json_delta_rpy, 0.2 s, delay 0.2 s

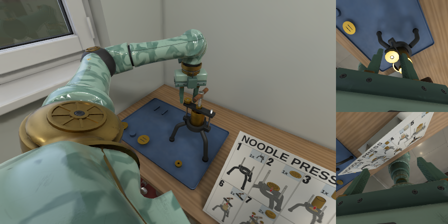R 457 2 1227, 0 0 -100, 0 -100 0, 110. L 408 476 1092, 0 0 -100, 91 -42 0, 41. Base. Camera 86 74 1456, 38 66 -64, 87 -50 0

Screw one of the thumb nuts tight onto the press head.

{"left": {"position": {"x": 0.0, "y": 0.7, "z": -0.6}, "rotation": {"roll": 0.0, "pitch": 0.1, "yaw": 16.7}}}
